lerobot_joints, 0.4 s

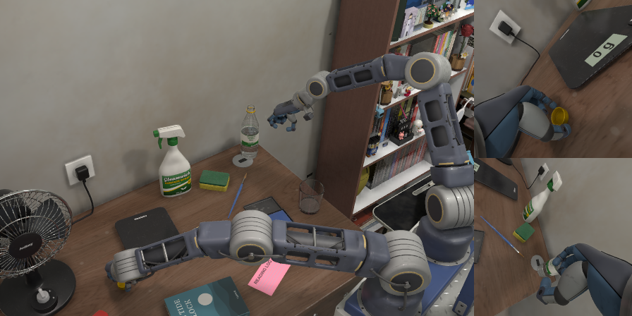R joints 35 38 43 95 -19 23 -15, 790 -128 209, 0 0 -100, 91 41 0, 17, tips 14 19 91, 14 60 91, 5 36 62, -8 34 55. L joints 41 74 2 46 41 42 -76, 800 534 14, 0 0 -100, -99 14 0, 23, tips 13 -14 104, 12 -63 105, 5 -37 62, -8 -34 55. Torso joints 457. Camera -73 1008 1263, 52 -56 -64, -72 -69 2
{"right_j1.pos": 34.9, "right_j2.pos": 38.0, "right_j3.pos": 42.9, "right_j4.pos": 94.8, "right_j5.pos": -18.7, "right_j6.pos": 22.5, "right_j7.pos": -15.2, "right_grip.pos": 21, "right_thumb_x.pos": 14.2, "right_thumb_y.pos": 18.8, "right_thumb_z.pos": 90.5, "right_index_x.pos": 13.9, "right_index_y.pos": 59.9, "right_index_z.pos": 91.3, "right_middle_x.pos": 5.1, "right_middle_y.pos": 36.3, "right_middle_z.pos": 62.2, "right_ring_x.pos": -8.2, "right_ring_y.pos": 33.7, "right_ring_z.pos": 55.4, "left_j1.pos": 41.3, "left_j2.pos": 74.2, "left_j3.pos": 1.5, "left_j4.pos": 45.6, "left_j5.pos": 40.6, "left_j6.pos": 41.6, "left_j7.pos": -75.7, "left_grip.pos": 28, "left_thumb_x.pos": 12.5, "left_thumb_y.pos": -14.5, "left_thumb_z.pos": 104.4, "left_index_x.pos": 12.3, "left_index_y.pos": -63.3, "left_index_z.pos": 105.4, "left_middle_x.pos": 5.3, "left_middle_y.pos": -36.6, "left_middle_z.pos": 62.3, "left_ring_x.pos": -8.3, "left_ring_y.pos": -33.6, "left_ring_z.pos": 55.2, "t1.pos": 457.3}

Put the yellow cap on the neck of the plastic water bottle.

{"right_j1.pos": 34.9, "right_j2.pos": 37.9, "right_j3.pos": 42.9, "right_j4.pos": 94.8, "right_j5.pos": -18.7, "right_j6.pos": 22.5, "right_j7.pos": -15.2, "right_grip.pos": 21, "right_thumb_x.pos": 14.2, "right_thumb_y.pos": 18.7, "right_thumb_z.pos": 90.5, "right_index_x.pos": 13.8, "right_index_y.pos": 60.4, "right_index_z.pos": 90.9, "right_middle_x.pos": 5.1, "right_middle_y.pos": 36.7, "right_middle_z.pos": 61.9, "right_ring_x.pos": -8.2, "right_ring_y.pos": 34.0, "right_ring_z.pos": 55.1, "left_j1.pos": 41.3, "left_j2.pos": 74.2, "left_j3.pos": 1.5, "left_j4.pos": 45.6, "left_j5.pos": 40.6, "left_j6.pos": 41.6, "left_j7.pos": -75.7, "left_grip.pos": 3, "left_thumb_x.pos": 12.6, "left_thumb_y.pos": -20.7, "left_thumb_z.pos": 104.4, "left_index_x.pos": 12.4, "left_index_y.pos": -54.5, "left_index_z.pos": 105.5, "left_middle_x.pos": 5.3, "left_middle_y.pos": -37.2, "left_middle_z.pos": 61.5, "left_ring_x.pos": -8.3, "left_ring_y.pos": -33.6, "left_ring_z.pos": 54.6, "t1.pos": 457.3}
